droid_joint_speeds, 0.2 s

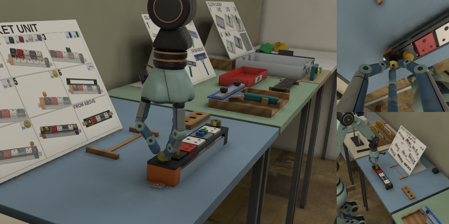R joints -10 13 124 -3 33 165, 358 68 871, 0 0 -100, -88 -47 0, 17, tips 0 -16 147, 16 11 148, -13 6 146. Torso joints 220. Base. Camera 28 750 1145, 42 -87 -26, -89 -45 6

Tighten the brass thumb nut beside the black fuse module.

[-0.01, 0.00, -0.02, -0.03, 0.04, -1.99, 0.89, 0.000, 0.000, 0.000, -0.012, -0.022, -0.010, 0.000, 0.000, 0.000, 0.000, 0.000, 0.000, 0.00]
